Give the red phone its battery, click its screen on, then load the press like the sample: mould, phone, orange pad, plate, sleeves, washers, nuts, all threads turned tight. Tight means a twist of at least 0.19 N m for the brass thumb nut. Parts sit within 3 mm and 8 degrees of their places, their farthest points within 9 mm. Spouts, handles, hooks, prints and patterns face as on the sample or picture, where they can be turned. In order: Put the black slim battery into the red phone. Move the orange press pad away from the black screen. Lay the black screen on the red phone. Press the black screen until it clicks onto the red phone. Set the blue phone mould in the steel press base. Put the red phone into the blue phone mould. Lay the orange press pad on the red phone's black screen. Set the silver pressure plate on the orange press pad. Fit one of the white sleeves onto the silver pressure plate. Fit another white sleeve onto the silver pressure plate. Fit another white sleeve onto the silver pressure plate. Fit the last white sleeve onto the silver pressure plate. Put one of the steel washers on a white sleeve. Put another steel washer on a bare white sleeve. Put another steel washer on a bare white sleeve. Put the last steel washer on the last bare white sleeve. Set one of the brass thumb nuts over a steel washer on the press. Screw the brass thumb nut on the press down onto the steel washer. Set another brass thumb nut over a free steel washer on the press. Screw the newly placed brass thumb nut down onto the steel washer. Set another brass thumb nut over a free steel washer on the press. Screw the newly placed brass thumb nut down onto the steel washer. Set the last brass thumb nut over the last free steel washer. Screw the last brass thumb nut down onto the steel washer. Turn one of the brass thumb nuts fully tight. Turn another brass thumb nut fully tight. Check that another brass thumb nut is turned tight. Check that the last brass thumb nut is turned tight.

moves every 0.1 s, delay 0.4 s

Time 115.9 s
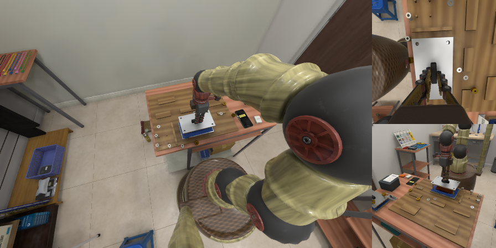C562 R516662344500600500474500596015e541530264

hold
hold
R501501499
R501505499e498499507
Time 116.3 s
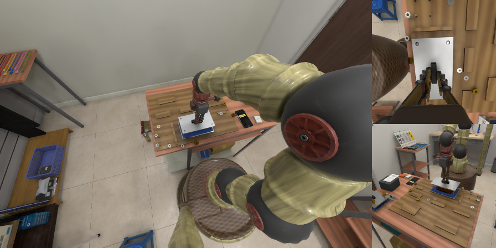C562 R516663344500600500474500596015e541530265

R501511499e497500511
R501514500e496501513
R501515499e496503513
R502516499e497503510
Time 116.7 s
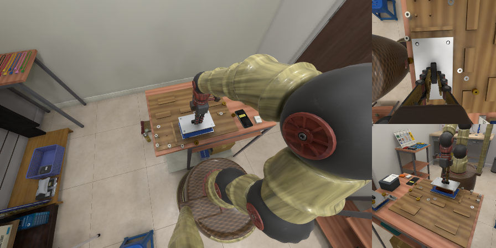C562 R516664344500600500474500596015e541530265

R502517498e498504507
R501509498502500500512e498502504
R501501498e499500503
Re499500504
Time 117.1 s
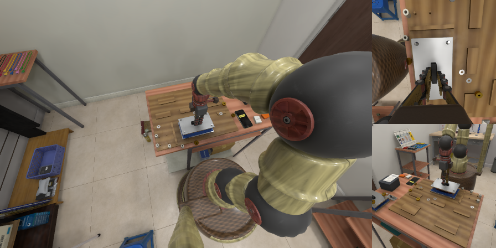C562 R515669344500600498474502596016e539531270

hold
hold
hold
hold
